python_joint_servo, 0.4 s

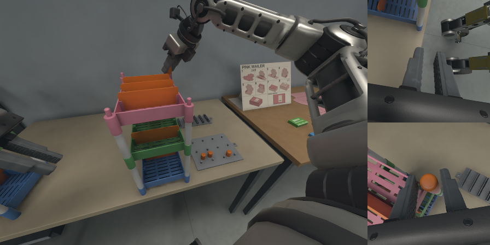R joints 120 54 -98 92 -82 68 15, 562 -239 355, 58 26 -77, 41 -91 0, 31. L joints 99 55 -82 112 126 -78 134, 368 110 265, -14 -56 -82, -97 25 -1, 16. Torso joints 344. Base. Head -30 37. Camera 115 -44 471, 69 -40 -61, -50 -86 0
right.servo_j([2.095, 0.950, -1.705, 1.607, -1.428, 1.179, 0.264])
right.gripper.move(0.031)
left.servo_j([1.733, 0.961, -1.427, 1.958, 2.194, -1.353, 2.340])
left.gripper.move(0.016)
torso.move(0.344)
base.move(0.000, 0.000, 0.000)
head.move(-0.527, 0.650)

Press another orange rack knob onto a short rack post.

right.servo_j([2.104, 1.094, -1.668, 1.706, -1.373, 1.219, 0.149])
left.servo_j([1.733, 0.961, -1.427, 1.958, 2.194, -1.353, 2.341])
